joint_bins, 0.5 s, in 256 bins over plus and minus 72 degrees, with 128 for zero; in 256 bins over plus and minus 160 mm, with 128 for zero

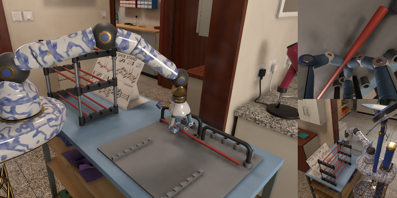R joints 30 65 -4 61 8 48 -37, 603 -316 835, 11 -1 -99, 99 2 11, 5, tips 0 -16 131, 6 5 132, -5 5 132. Torso joints 580. Base. Camera -97 -881 1366, 61 68 -40, 75 -66 2

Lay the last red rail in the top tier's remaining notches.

128 125 128 129 128 130 128 5 128 128 128 128 128 128 128 128 128 128 128 128 128
